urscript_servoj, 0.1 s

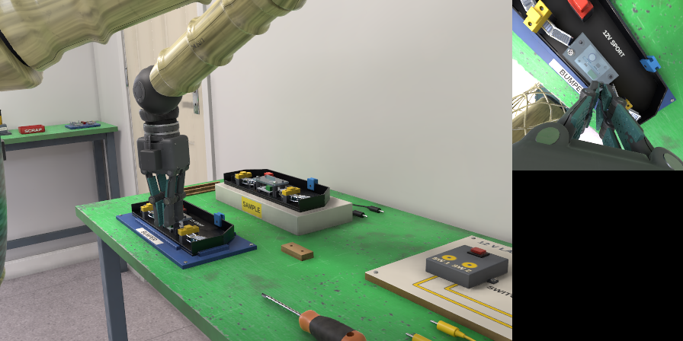R joints 113 24 61 133 93 62 71, 467 21 57, 0 0 -100, 53 -85 0, 7. Torso joints 588. Camera 107 -867 350, 52 83 -22, 84 -54 -4
servoj([1.9684, 0.4179, 1.0724, 2.3220, 1.6239, 1.0891, 1.2478])
rq_move(238)
set_torso([0.588])

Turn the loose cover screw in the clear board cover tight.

servoj([1.9757, 0.3957, 1.0692, 2.3162, 1.6310, 1.0789, 1.6513])
rq_move(255)
